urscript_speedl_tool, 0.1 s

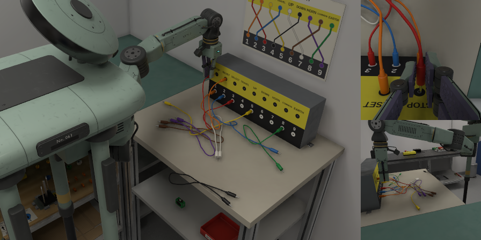R 151 843 1546, 5 100 5, -68 0 73, 11. Base. Camera 997, 2 58 82, 100 -3 0

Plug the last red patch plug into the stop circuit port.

speedl(in_tool([-0.022, 0.003, 0.017, 0.00, 0.00, 0.00]), a=5)
rq_move(255)
set_base([0.000, 0.000, 0.00])
